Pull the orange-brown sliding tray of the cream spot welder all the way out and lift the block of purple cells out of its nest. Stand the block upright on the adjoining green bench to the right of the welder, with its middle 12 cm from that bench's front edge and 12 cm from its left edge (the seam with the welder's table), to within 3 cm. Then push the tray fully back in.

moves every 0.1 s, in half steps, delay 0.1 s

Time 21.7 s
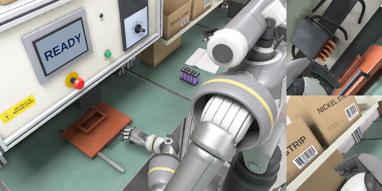C543 R569668531408536513518509598080t513490603i518589604m503590605r489590602l476588586e653682446 L478710404440577523561562451030t513480605i518439605m504436606r489440602l477438592e502674306

L538446469497498497500t500512500i500490500m500493499r500489500l500489500
L526456480496498499500t500512500i500489500m500491500r500489500l500490499
L518470486t500511500i500489500m500490500r500489500l500491498
L509484492t500511500i500489500m500489500r500489500l500492497
L503494497t500510500i500491500m500490500r500490500l500492497
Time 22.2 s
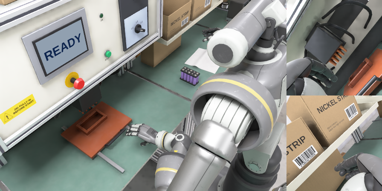C543 R569668531408536513518509598080t513490603i518589604m503590605r489590602l476588586e653682446 L485700399441578520563560450064t512499605i518422606m503423606r489422603l477422590e502671302

hold
hold
hold
hold
hold
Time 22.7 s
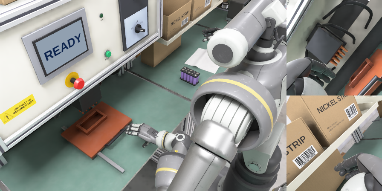C543 R569668531408536513518509598080t513490603i518589604m503590605r489590602l476588586e653682446 L485700399441578520563560450076t512505605i518417605m503416606r489416603l477416588e502671302

hold
hold
hold
hold
hold
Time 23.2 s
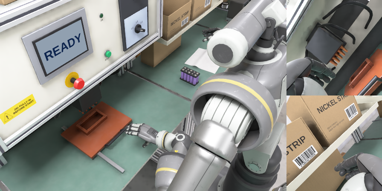C543 R569668531408536513518509598080t513490603i518589604m503590605r489590602l476588586e653682446 L485700399441578520563560450076t512505605i518417605m503416606r489416603l477416588e502671302

done
